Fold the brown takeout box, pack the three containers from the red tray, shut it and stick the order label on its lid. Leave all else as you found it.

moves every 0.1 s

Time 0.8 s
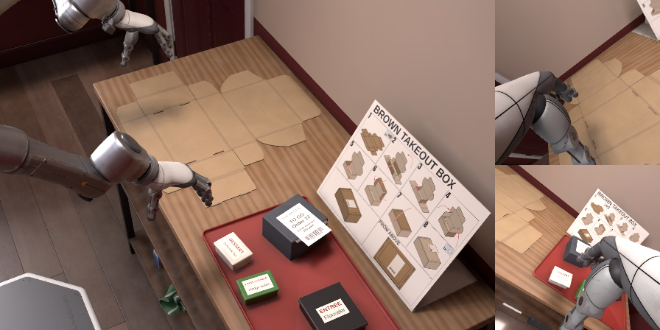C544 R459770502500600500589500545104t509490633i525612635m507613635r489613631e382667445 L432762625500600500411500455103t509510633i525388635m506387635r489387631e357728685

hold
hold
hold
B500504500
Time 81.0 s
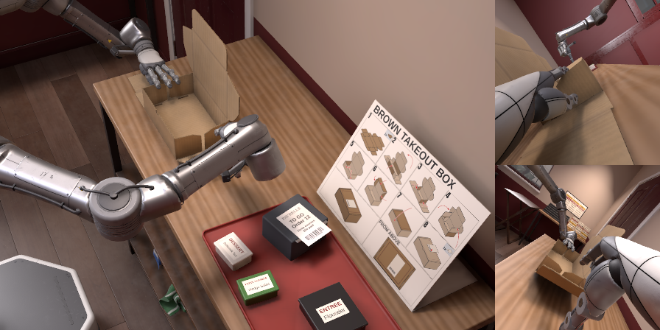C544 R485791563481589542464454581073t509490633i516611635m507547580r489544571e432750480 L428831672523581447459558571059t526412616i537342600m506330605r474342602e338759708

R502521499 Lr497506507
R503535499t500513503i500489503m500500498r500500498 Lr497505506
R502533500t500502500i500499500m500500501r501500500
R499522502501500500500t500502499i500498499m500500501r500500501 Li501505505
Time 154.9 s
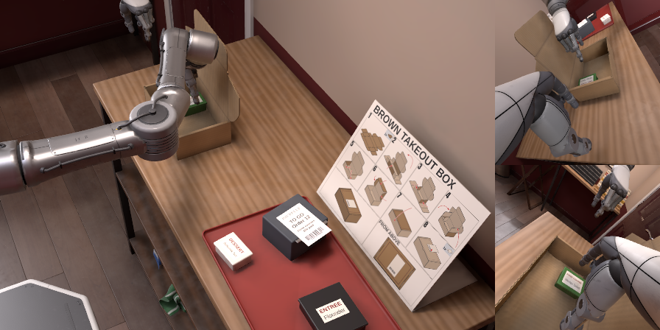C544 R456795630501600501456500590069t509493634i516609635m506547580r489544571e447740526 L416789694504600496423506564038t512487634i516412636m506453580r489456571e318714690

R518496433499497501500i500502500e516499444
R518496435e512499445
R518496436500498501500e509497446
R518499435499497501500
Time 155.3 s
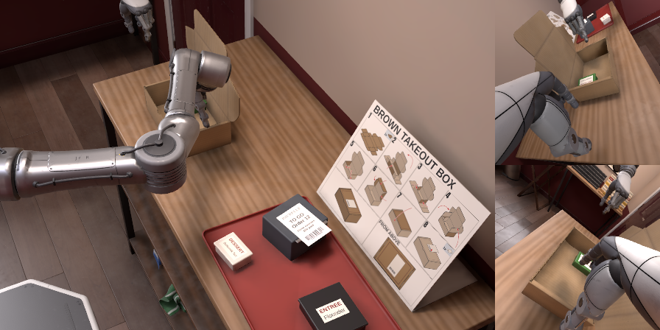C544 R462794607501600501454500589070t509492634i516610635m506547580r489544571e453739501 L416789694504600496423506564038t512487634i516412636m506453580r489456571e319713691

R519497434499497501500
R519496434
R519497434499498501500e497498452
R518499434499497500500e494496455
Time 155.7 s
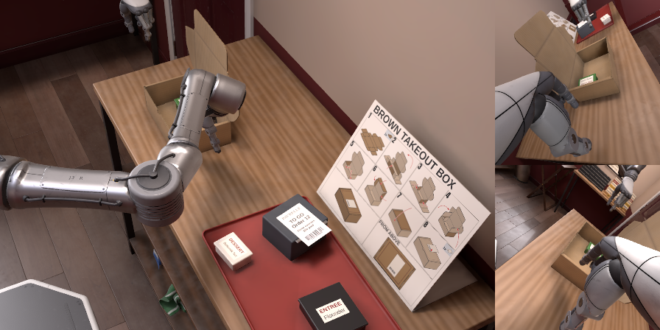C544 R471792578500600500451500587070t509492634i516610635m506547580r489544571e453738479 L416789694504600496423506564038t512487634i516412636m506453580r489456571e318714690

R517500435500497500500
R516503434499497501500
R517502434
R517502434499498501500e487498464
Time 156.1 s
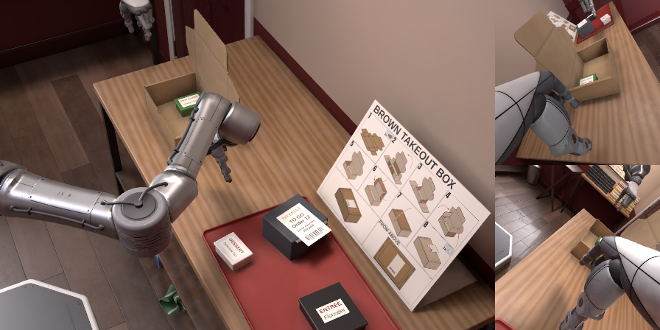C544 R478793551500600500448500585070t509492634i516610635m506547580r489544571e448738460 L416789694504600496423506564038t512487634i516412636m506453580r489456571e319713691

R516502434500498500500e487496465
R516502434500497500500e486495469
R516502434
R517504435499498501500
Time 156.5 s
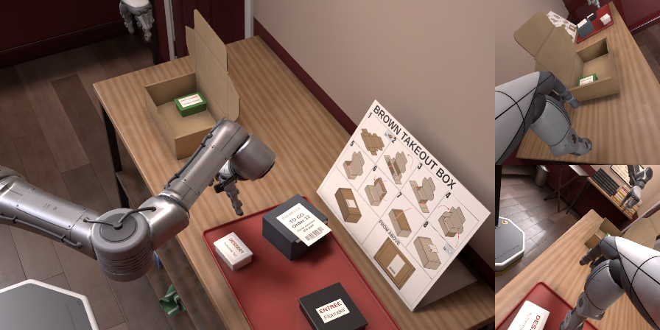C544 R483793528501600501445500584070t509492634i516610635m506547580r489544571e441735445 L416789694504600496423506564038t512487634i516412636m506453580r489456571e319713691

R516507439499498500500
R510516457499498500500
R505522478499498500500
R501517493
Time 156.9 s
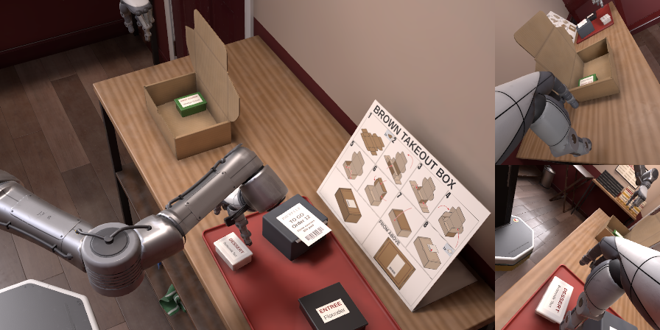C544 R488800510500600500443500582070t509492634i516610635m506547580r489544571e437737439 L416789694504600496423505564038t512487634i516412636m506453580r489456571e319713691

hold
hold
hold
hold
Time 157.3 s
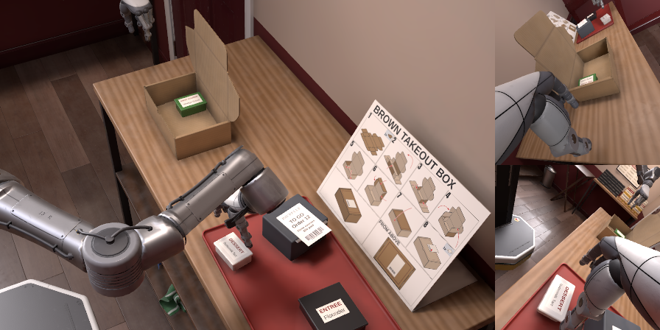C544 R488801510500600500443500582070t509492634i516610635m506547580r489544571e438738439 L416789694504600496423506564038t512487634i516412636m506453580r489456571e319713691

hold
R500500500
R500500501
R499500501
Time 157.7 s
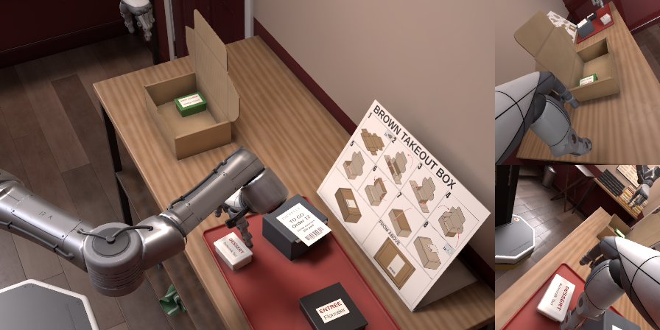C544 R489801510500600500443500582070t509492634i516610635m506547580r489544571e438738439 L416789694504600496423505564038t512487634i516412636m506453580r489456571e319713691

hold
hold
hold
R499520500e504508507
R500540500e506517510
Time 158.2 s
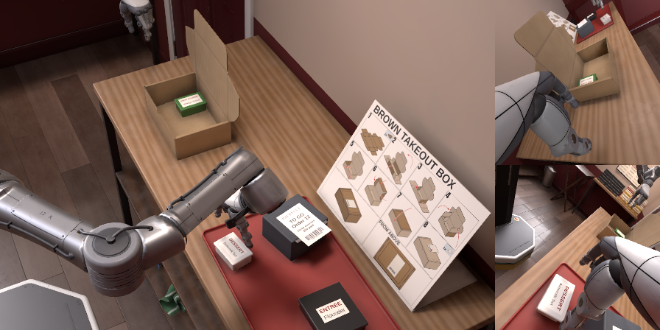C544 R488804510500600500443500582070t509492634i516610635m506547580r489544571e438739440 L416789694504600496423506564038t512487634i516412636m506453580r489456571e319713691

R500546500
R500537499t500502500i500498500
R499528499t501505500i500494500
R498519499t501505500i500494500
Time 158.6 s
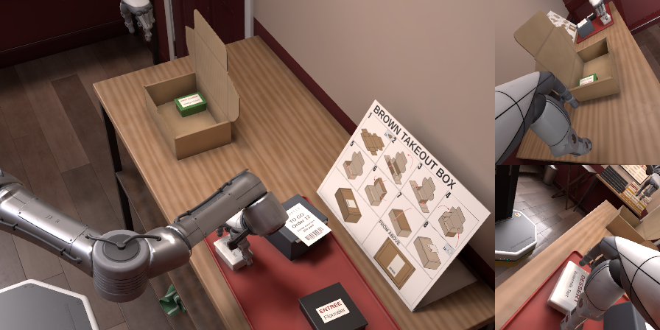C544 R489820510500600500443500582066t509495634i516607635m506547580r489544571e439747442 L416789694504600496423505564038t512487634i516412636m506453580r489456571e319713691

R499509500t500502500i500498500
R499503499t500505501i500494501m500500499
Rt500501500i500499500m500499500
Ri500498500m500500501
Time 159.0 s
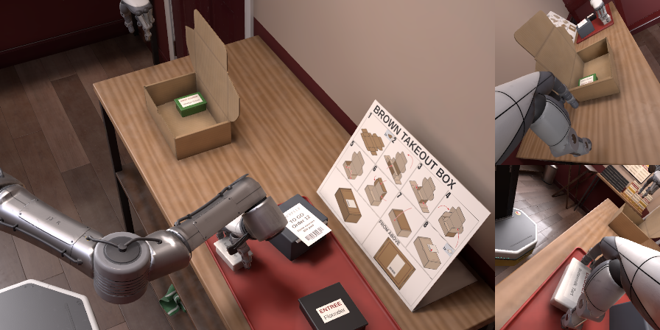C544 R489823510500600500443500582059t510499634i516602636m506547580r489544571e439748442 L416789694504600496423506564038t512487634i516412636m506453580r489456571e319713691

Rt501502500i500502500m500500501
R499499500t501504500
Ri500501500
Rt501503500i500501500
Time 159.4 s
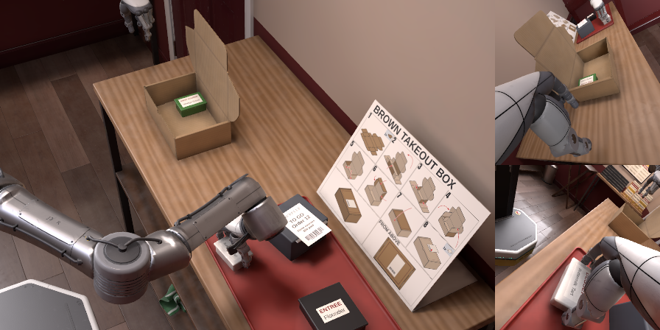C544 R489823510500600500443500582056t511503634i516603636m506547581r489544571e439748442 L416789694504600496423505564038t512487634i516412636m506453580r489456571e319713691

Rt501504500
hold
Rt501504500
Rt500503500i500495501m500500499
Rt500508500i500489501m500500497r500500497
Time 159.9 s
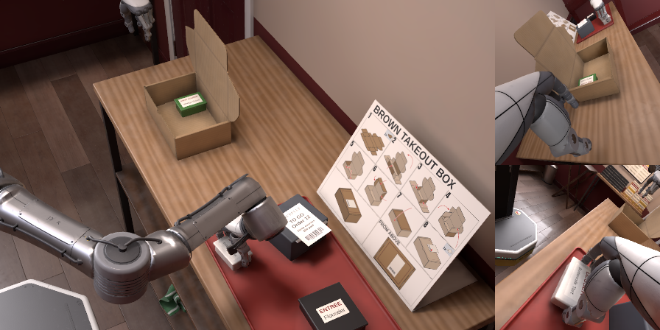C544 R489823510500600500443500582054t511506634i516604636m506547580r489544571e439748442 L416789694504600496423505564038t512487634i516412636m506453580r489456571e319713691

Rt500513500i500484502m500500496
Rt500514500r500500497
Rt501516500i501487501m500500497r500500497
Rt501516500m500500497r500500497
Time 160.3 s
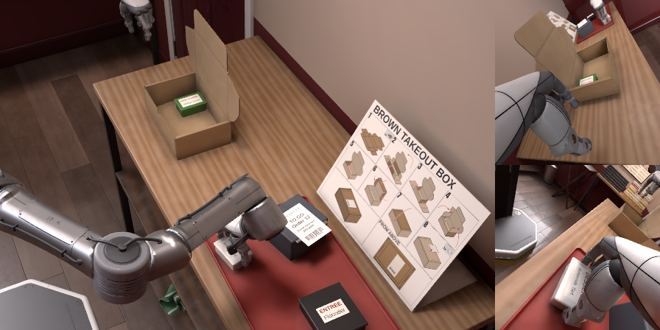C544 R489823510500600500443500582052t511506634i516600636m506547576r489544567e439748442 L416789694504600496423506564038t512487634i516412636m506453580r489456571e319713691

Rt500516500m500500497r500500497
Rt500515500m500500497r500501497
Rt500515500m500500497r500501497
R499496499t501515500m500500497r500501497
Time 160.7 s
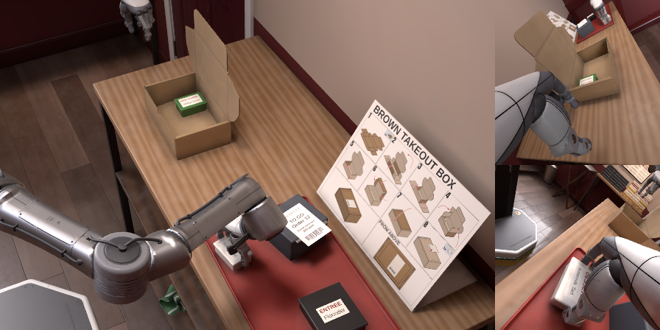C544 R489823510500600500443500582051t511507634i517600636m507547572r489545563e439748442 L416789694504600496423505564038t512487634i516412636m506453580r489456571e319713691

R499485499t501515500i500487501m500500497
R499470500t501515500m500501497r500501498
R499452500t501515500e500476497
R498440502500501500500t501515500r500502499
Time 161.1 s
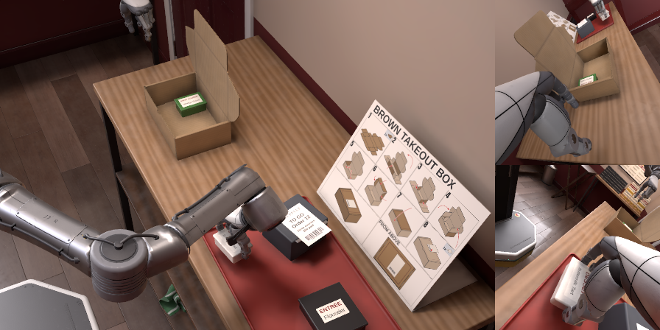C544 R489812510501600500443500582052t511507634i517600636m507548569r489546561e438743440 L416789694504600496423505564038t512487634i516412636m506453580r489456571e319713691

R495440515500502500500t501515500
R491450531500502501500t501515500
R487471548500502501500t501515500
R484488559500503500500t501515500e515499527
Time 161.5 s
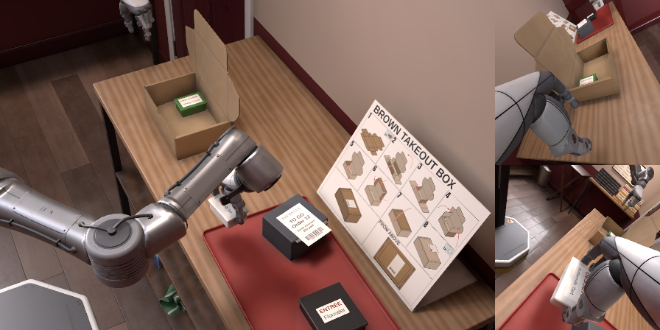C544 R486793522500600499445501583052t511506634i517600636m507548568r489547560e440735443 L416789694504600496423506564038t512487634i516412636m506453580r489456571e319714690

R482498564t501515500e518503533
R481499565501502500500t501515500e517505536
R481500565501503500500t501515500e518507540
R481499565501503500500t501515500e517506543
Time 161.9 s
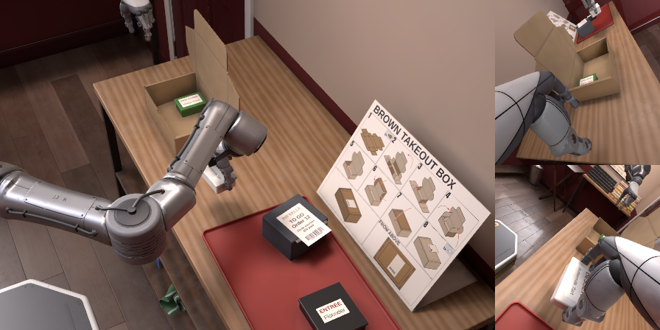C544 R480792545500600499447501585052t511506634i517600636m507548568r489547560e447736457 L416789694504600496423505564038t512487634i516412636m506453580r489456571e319713691

R481499564501502500500t501515500e515506545
R480500564501502499500t501515500e512506547
R477501563501503499500t501515500e510505546
R473501562t501515500e508503546
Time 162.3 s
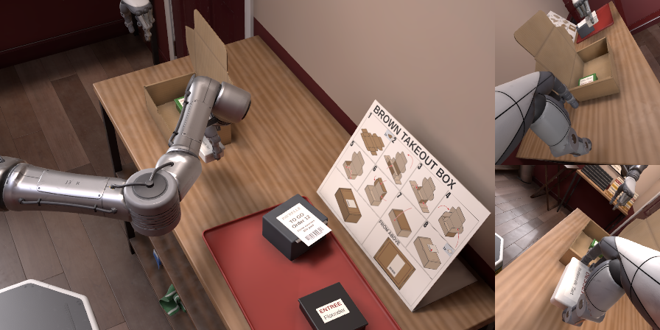C544 R471792575500600499451501587052t511506634i517600636m507548568r489547560e452738475 L416789694504600496423505564038t512487634i516412636m506453580r489456571e319713691

R469501560501503500500t501515500e505502548
R467502558t501515500e503503547
R465503557501503499500t501515500e501503546
R465503556t501515500e498503549
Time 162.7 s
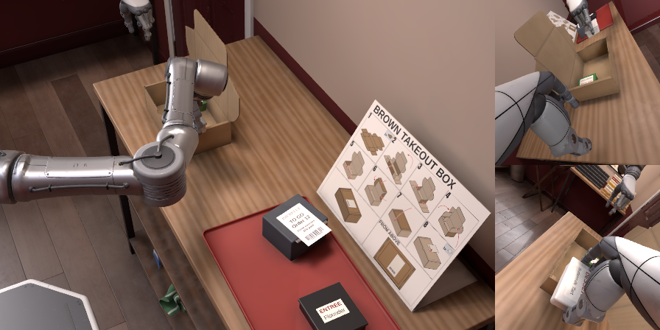C544 R458794600500600499454501589052t511506634i517600636m507548568r489547560e453738494 L416789694504600496423506564038t512487634i516412636m506453580r489456571e319713691

R465502556501502500500t501515500e495502552
R466502557501502500500t501515500
R469503559502503499500t501515500
R474505558t501515500
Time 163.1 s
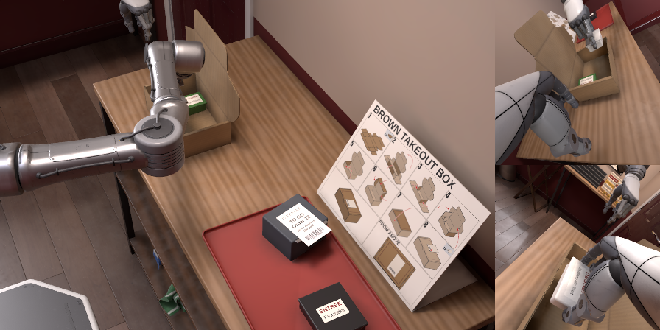C544 R445795624500600499457501590052t511506634i517600636m507548568r489547560e451738516 L416789694504600496423506564038t512487634i516412636m506453580r489456571e319713691

R484506549
R492505537e484505542
R498503519
hold
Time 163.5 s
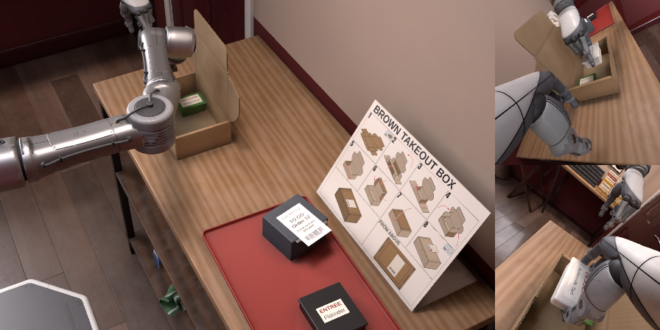C544 R440797640500600499457501590052t511507634i517600636m507548568r489547560e445740532 L416789694504600496423506564038t512487634i516412636m506453580r489456571e319713690

R501499498
hold
R499502499
R497519499500501500500
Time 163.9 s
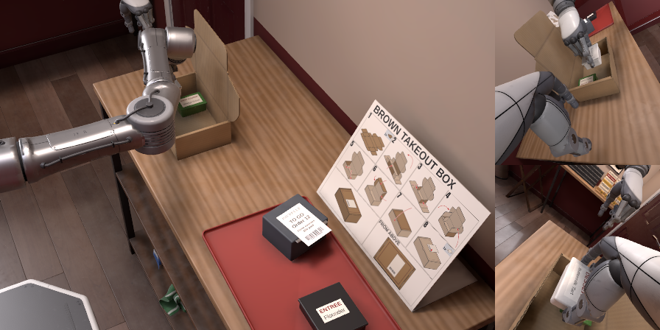C544 R441797641501600500457500590052t511506634i517600636m507548568r489547560e445740531 L416789694504600496423506564038t512487634i516412636m506453580r489456571e319713691

R495537498
R494547498
R495546498500501500500e494527506
R496537500e493522507
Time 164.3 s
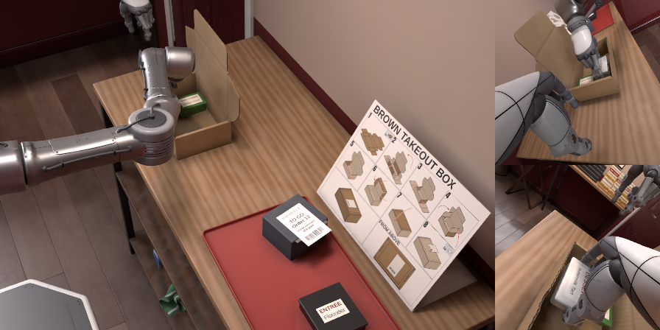C544 R439815641500600499459501591052t511506634i517600636m507548568r489547560e444750532 L416789694504600496423506564038t512487634i516412636m506453580r489456571e319713691

R496527501e493518507
R498517502e494511508
R499510503t501511500i499491501
R500504502t501504500i500497500
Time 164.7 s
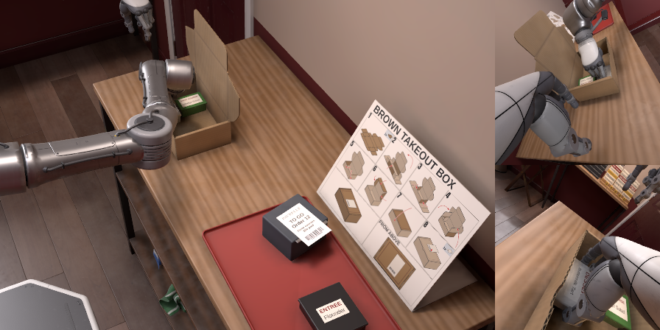C544 R438823642500600500459500591052t511506634i517600636m507548568r489547560e442755535 L416789694504600496423506564038t512487634i516412636m506453580r489456571e319713690

R500501500t500499500i500501500
hold
Ri500501500
Rt500499500
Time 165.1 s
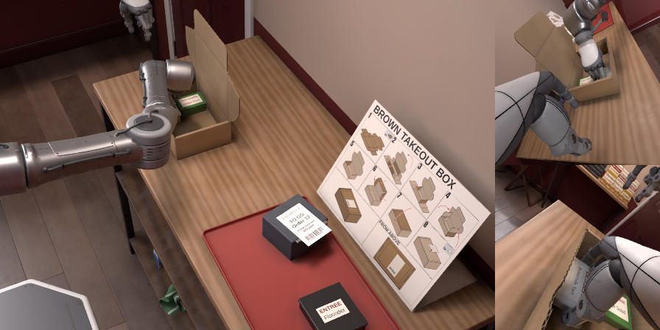C544 R438824643500600500459500591055t511504634i517602636m507548568r489547560e442755535 L416789694504600496423506564038t512487634i516412636m506453580r489456571e319713690

Rt499498500i500503500
Rt498491500i500507500m500499503r500498503
Rt498490500i500508499m500500506r500497507
Rt499493500i500504500m500500506r500497507
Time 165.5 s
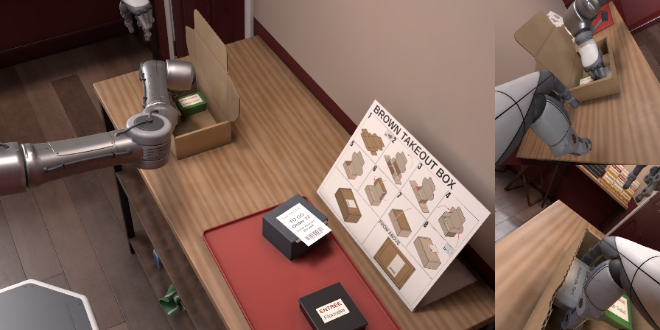C544 R438824643500600500459501591068t509494634i517609635m507548573r489544565e442755535 L416789694504600496423506564038t512487634i516412636m506453580r489456571e319713690

Rm500500507r500499506
Rm500499506r500500504
Rr500500503
Ri499501500m500500502
R500498498
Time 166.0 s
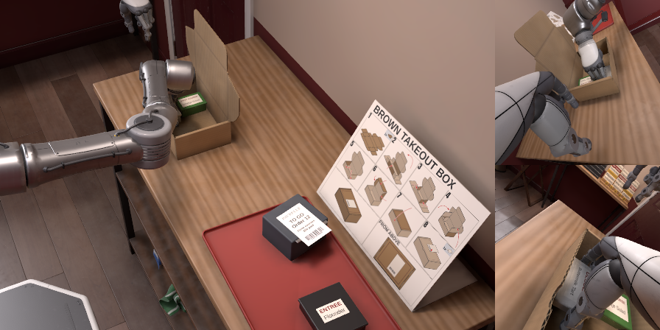C544 R438824643500600500459501591068t509494634i516609635m507547579r489544571e442755535 L416789694504600496423506564038t512487634i516412636m506453580r489456571e319713690

Ri499502500r500500501
Ri500501500
R499499498i500499500
hold
hold
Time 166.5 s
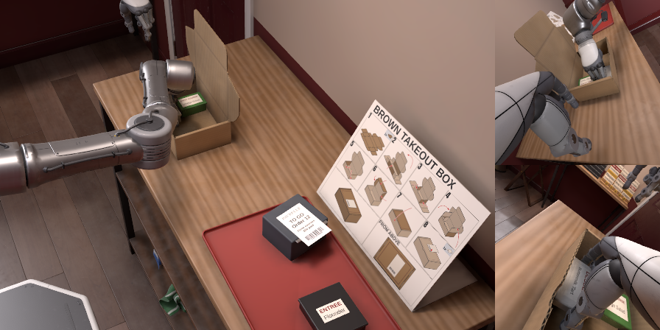C544 R439824642500600500459500591068t509494634i516608635m507547580r489544571e442755535 L416789694504600496423506564038t512487634i516412636m506453580r489456571e319713690

hold
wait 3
R499498497
hold
hold
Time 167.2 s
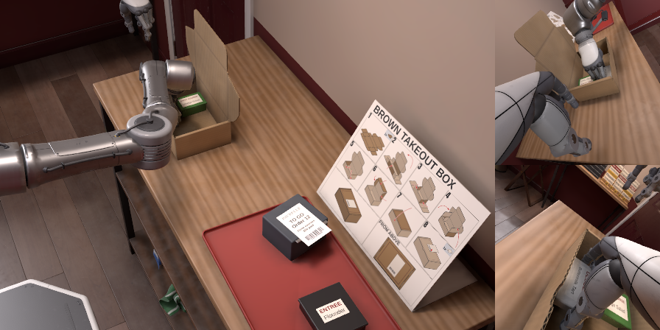C544 R439824642500600500459500591068t509494634i516609635m507547580r489544571e442755534 L416789694504600496423506564038t512487634i516412636m506453580r489456571e319713690

hold
R500495499
R499490499
R499482498
R499475498
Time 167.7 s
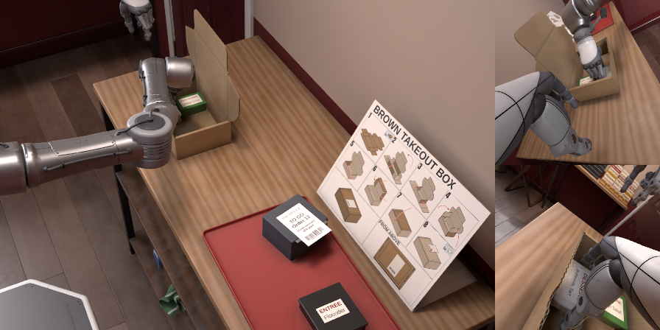C544 R439820642500600500459501591068t509494634i516609635m507547580r489544571e442753534 L416789694504600496423506564038t512487634i516412636m506453580r489456571e319713690

R499466497
R499461494
R508459491e505478494
R516461489500499500500e504480494
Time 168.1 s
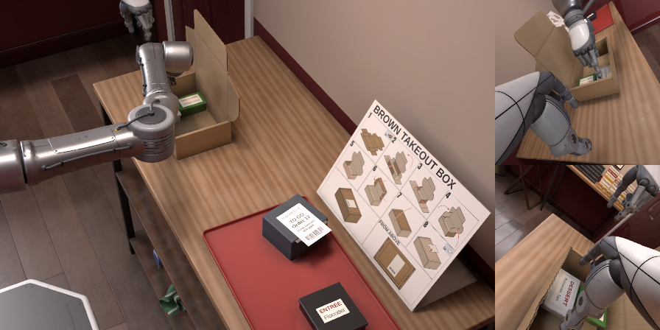C544 R440806640501600500459500591068t509494634i516609635m507547580r489544571e445745531 L416789694504600496423506564038t512487634i516412636m506453580r489456571e319713690

R522462488e504481495
R521465488500499501500e503484496 Le504504500
R514477492
R505489496
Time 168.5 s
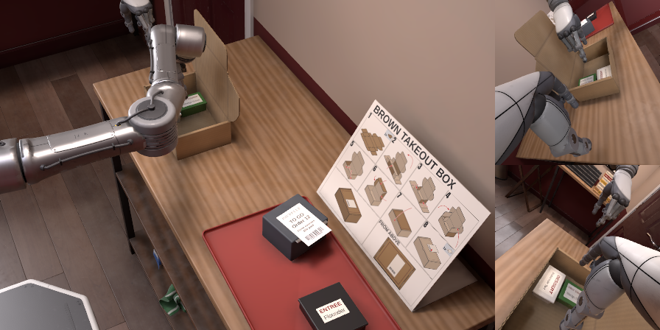C544 R448792637500600500458500591068t509494634i516609635m507547580r489544571e447738528 L416788694504600496423506564038t512487634i516412636m506453580r489456571e319713690

hold
R499499499
hold
Rt499496498i501506498m500501505r500500501
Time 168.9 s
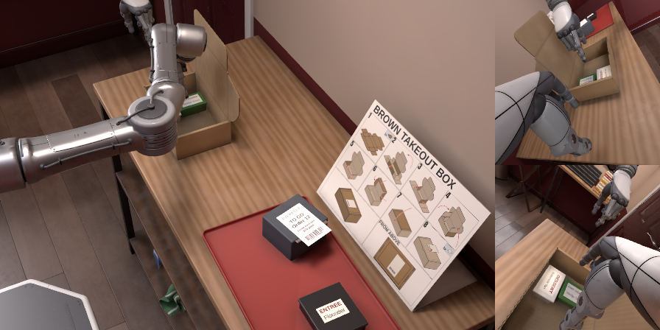C544 R448792636500600500458500591068t509494634i516609635m507547580r489544571e447738528 L416789694504600496423506564038t512487634i516412636m506453580r489456571e319713691

Rt498485495i504518492m499515526r499501514
Rt497475488i506525486m498551541r497526542
Rt497474485i507525482m500584528r498574545
Rt498482486i505513488m501573507r498590522
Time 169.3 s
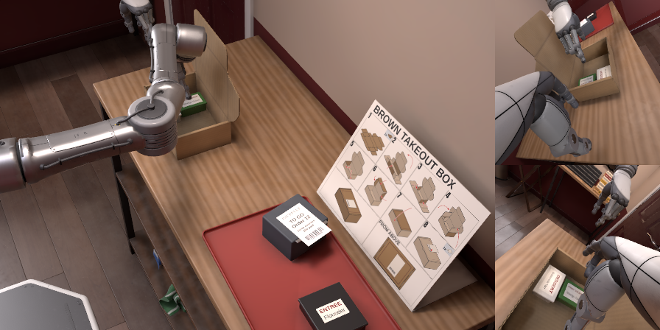C544 R448792636500600500458500591104t506470623i522633622m505596623r487570616e447738528 L416789694504600496423506564038t512487634i516412636m506453580r489456571e319713691

Ri503509490m501542493r502566497
Rm501518492r503528490
Rr502513492
R501499494500501500500i500498502m500500502r500502500
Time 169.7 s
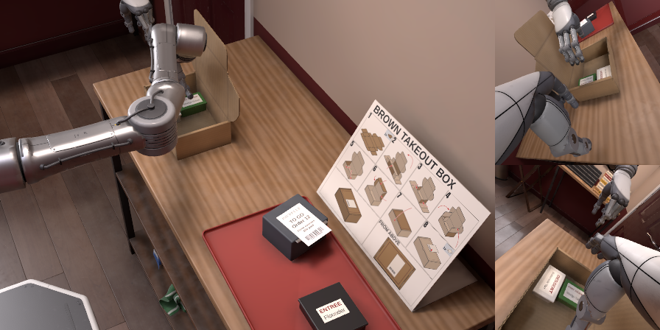C544 R448792636500600500458500591104t506461615i525642612m506641613r489638612e447738528 L416789694504600496423506564038t512487634i516412636m506453580r489456571e319713691

R510499473500506500500t500504503i500494507m500493507r500496505
R519499450500511500500t501507506i500491509m500490509r500490509
R525499436500514500500t501509509i500489509m500489509r500489509e517495436
R525499434500515500500t501511508i500489508m500489508r500489509e512493436
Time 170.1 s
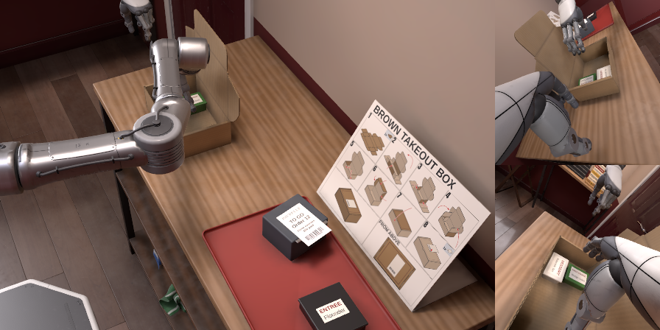C544 R454792620500600500470500595104t506468621i525633621m506632623r489631619e452737510 L416789694504600496423506564038t512487634i516412636m506453580r489456571e319713691

R524499435500515500500t501511506i500494505m500495504r500496504e507494438
R524500437500515500500t500504502i500496504m500495504r500496503e502495439
R525500436499515500500i500495503e498495441
R526499436499515501500t500499499e494495443
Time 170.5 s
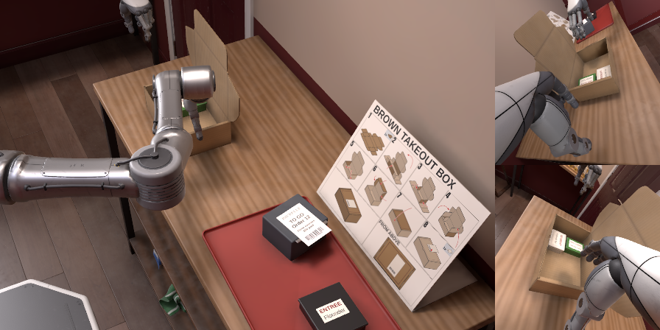C544 R463792598501600501489500599104t507477627i525626627m506625628r489625624e453734482 L416789694504600496423506564038t512487634i516412636m506453580r489456571e319713691

R528499437500515501500t500501499e491494447
R530501438500515500500t501504501e488494450
R533500440499515500500t500502501m500499500
R535500442499514500500t499506503i500497502m500497501
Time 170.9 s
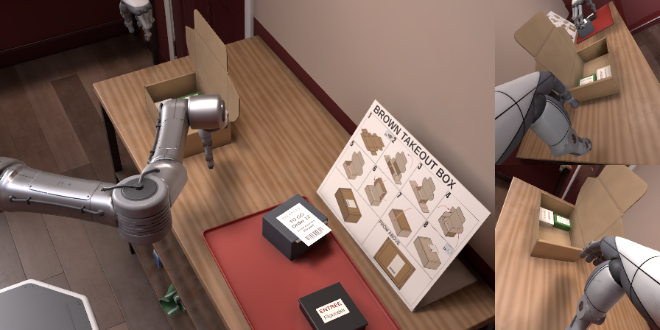C544 R475793572500600500510500599104t507478627i524622628m506623629r489624625e448731460 L416789694504600496423506564038t512487634i516412636m506453580r489456571e319713691

R536501443500514500500t500499499i500502499m500499500
R537501443500515500500t500504501i500499500m500499500
R537501443499515500500t499507502i500497501m500498500e486494473
R537500443499515500500t499513504i500493503m500497501
